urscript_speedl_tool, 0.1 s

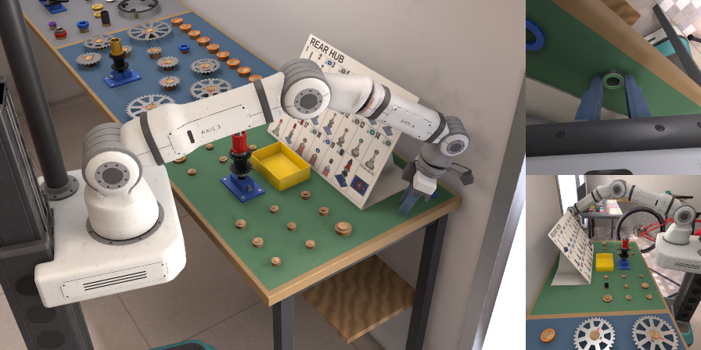R 312 1008 1172, -33 94 8, -22 0 -97, 25. Camera 1023, -2 61 79, 100 3 0

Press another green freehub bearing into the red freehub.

speedl(in_tool([-0.005, 0.000, -0.072, 0.00, 0.00, 0.00]), a=5)
rq_move(213)
